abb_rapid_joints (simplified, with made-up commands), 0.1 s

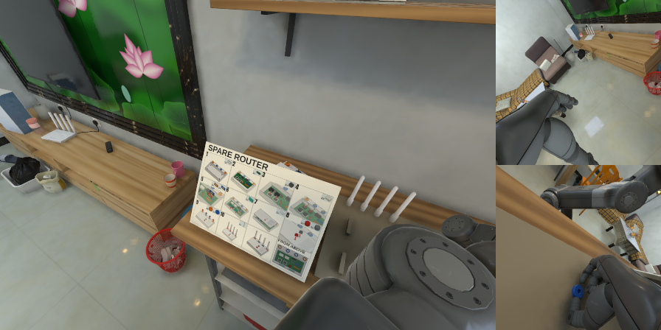R joints 92 137 -132 91 122 -74 -156, -56 -527 5, 18 0 -98, 1 100 0, 15, tips 17 26 107, 17 68 107, 6 43 74, -10 40 66, -21 39 59. L joints 54 111 -18 125 101 -81 36, 295 418 425, 0 0 -100, -98 -17 0, 96, tips 15 12 123, 21 -106 124, 4 -106 125, -13 -107 122, -28 -104 102. Torso joints 318. Base. Head -39 40. Camera 64 -54 638, 58 -48 -66, -63 -77 1
T_ROB_R: MoveAbsJ [91.7,137.3,-132.5,90.5,121.9,-73.7,-155.9], v10, fine, tool0;
T_ROB_R: g_MoveTo 14.5;
T_ROB_R: Set_thumb [17.0,26.2,106.8];
T_ROB_R: Set_index [17.1,68.1,107.4];
T_ROB_R: Set_middle [6.5,43.4,73.9];
T_ROB_R: Set_ring [-9.9,40.3,66.2];
T_ROB_R: Set_little [-21.1,39.2,59.4];
T_ROB_L: MoveAbsJ [53.8,111.3,-17.8,124.5,101.3,-80.6,35.6], v10, fine, tool0;
T_ROB_L: g_MoveTo 96.0;
T_ROB_L: Set_thumb [15.1,12.0,123.1];
T_ROB_L: Set_index [21.1,-105.7,124.2];
T_ROB_L: Set_middle [4.0,-106.2,125.3];
T_ROB_L: Set_ring [-12.5,-106.9,121.5];
T_ROB_L: Set_little [-28.1,-104.4,102.2];
Set_torso [318.1];
Set_base [0.0,0.0,0.0];
Set_head [-39.3,40.1];

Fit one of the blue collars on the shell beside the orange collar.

T_ROB_R: MoveAbsJ [91.8,137.3,-132.6,90.4,121.8,-73.6,-156.0], v10, fine, tool0;
T_ROB_R: g_MoveTo 11.0;
T_ROB_R: Set_thumb [17.0,27.9,106.7];
T_ROB_R: Set_index [17.1,63.1,107.4];
T_ROB_R: Set_middle [6.5,43.6,73.7];
T_ROB_R: Set_ring [-10.0,40.4,65.4];
T_ROB_R: Set_little [-20.8,39.2,59.3];
T_ROB_L: MoveAbsJ [53.8,111.3,-17.7,124.6,101.3,-80.7,35.7], v10, fine, tool0;
Set_base [-0.1,-0.1,0.0];
